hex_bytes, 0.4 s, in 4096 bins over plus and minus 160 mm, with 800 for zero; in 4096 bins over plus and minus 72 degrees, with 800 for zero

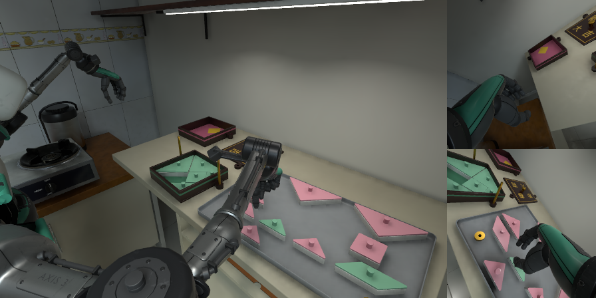R 75 428 545, -2 100 0, 25 0 97, 24, tips 15 27 124, 24 66 126, 6 66 126, -9 40 66, -22 39 60. L -450 284 1035, 1 100 0, -61 1 -79, 36, tips 15 -22 125, 21 -72 126, 4 -73 125, -12 -73 122, -27 -75 109. Base. Camera 529, -1 46 89, 100 3 0

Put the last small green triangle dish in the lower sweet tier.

5DB7BC93C8067FD959C04800800800800800800800800800800800800800800800800800800800800800A08800800800800800800800800800800800800800800800800800800
